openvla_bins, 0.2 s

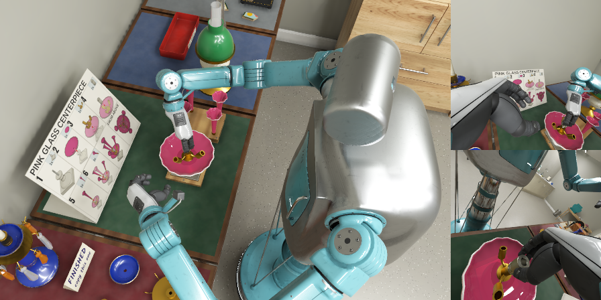R -127 -22 1353, -1 52 86, 28 82 -49, 21, tips 15 25 125, 24 61 126, 6 62 125. L -178 88 1071, 27 -25 93, 92 34 -18, 40, tips 15 -19 125, 24 -74 126, 6 -75 125. Base. Camera 1308, 4 -53 -85

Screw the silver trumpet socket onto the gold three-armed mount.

128 130 130 128 128 128 18 128 128 128 128 128 128 128 128 128 128 128 128 128 128 128 107 128 128 128 128 128 128 128 128 128 128 128 128
